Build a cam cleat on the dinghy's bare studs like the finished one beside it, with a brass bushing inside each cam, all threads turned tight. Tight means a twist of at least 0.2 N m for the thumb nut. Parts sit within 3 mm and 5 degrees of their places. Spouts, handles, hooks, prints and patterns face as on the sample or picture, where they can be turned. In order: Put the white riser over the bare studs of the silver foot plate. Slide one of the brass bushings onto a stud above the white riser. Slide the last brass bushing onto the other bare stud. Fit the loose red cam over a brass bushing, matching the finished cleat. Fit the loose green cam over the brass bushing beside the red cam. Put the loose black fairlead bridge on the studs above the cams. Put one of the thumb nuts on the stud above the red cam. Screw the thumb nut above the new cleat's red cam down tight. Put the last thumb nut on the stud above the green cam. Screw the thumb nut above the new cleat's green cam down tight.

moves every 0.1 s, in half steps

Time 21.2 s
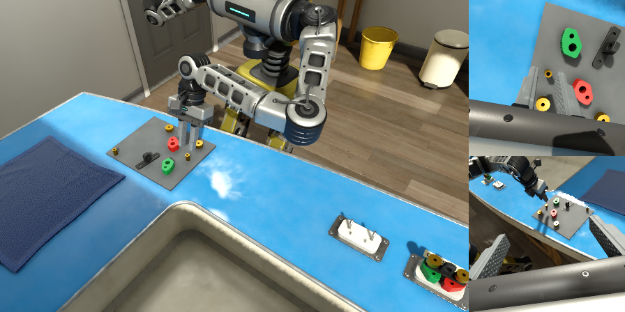C546 R438590508522544413403498475110e426633582 L467656416482595472416500555024e536615392

L497506504
hold
hold
L500514498
L500526498
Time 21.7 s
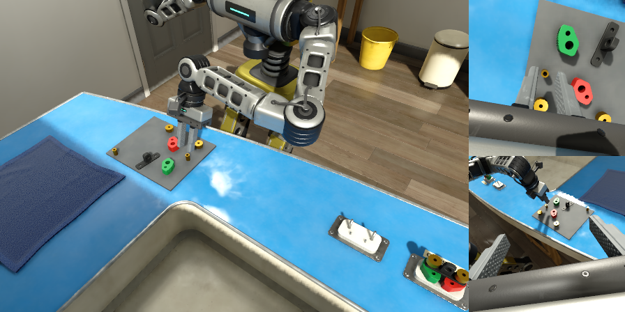C546 R438590508522544413403498475110e426633582 L466658416481594473418500557024e537616392

L500534500
L500534500
L500530500
L500522500
L500512500
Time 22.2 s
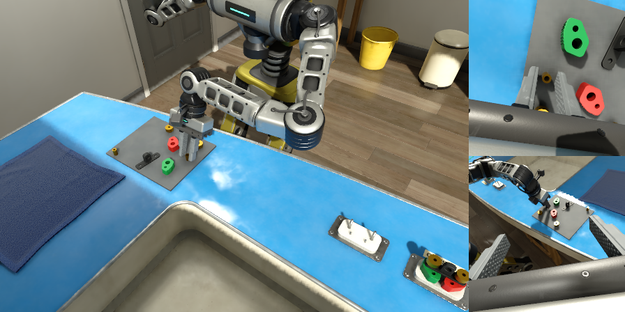C546 R438590508522544413403498475110e426633582 L466666416481594473417500556024e538620393

hold
hold
L500500500500500500476
hold
hold
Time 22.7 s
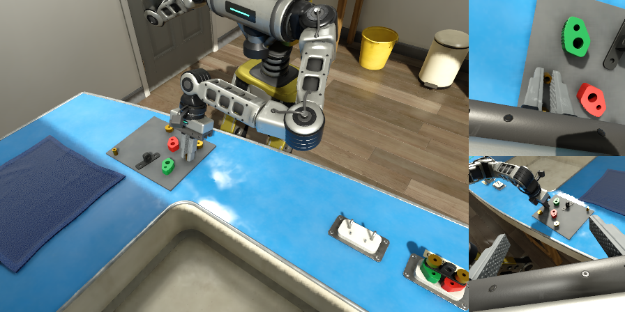C546 R438590508522544413403498475110e426633582 L466667416481594473417500556011e538620393

hold
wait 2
L500476500
L504450497
L517430490
L536422479
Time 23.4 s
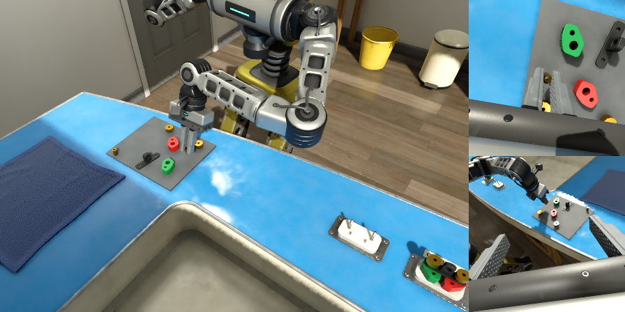C546 R437590508522544413403498475110e426633582 L468657415481594473417500556011e539616392

L558434466
L579452453
L590472446500502498500
L593484443
L593494443
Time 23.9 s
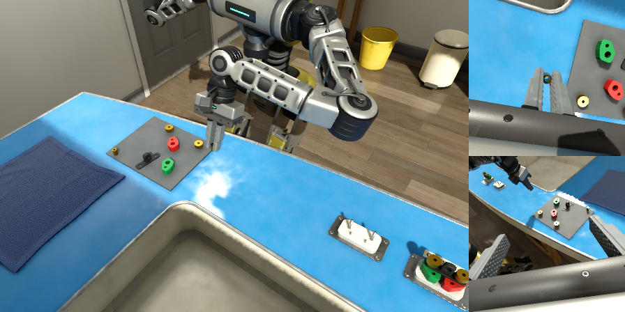C546 R438590508522544413403498475110e426634582 L488646403481594473418500557011e564608389

L593498443
L593500443500502500500
L593500443
L593500441
L595500441
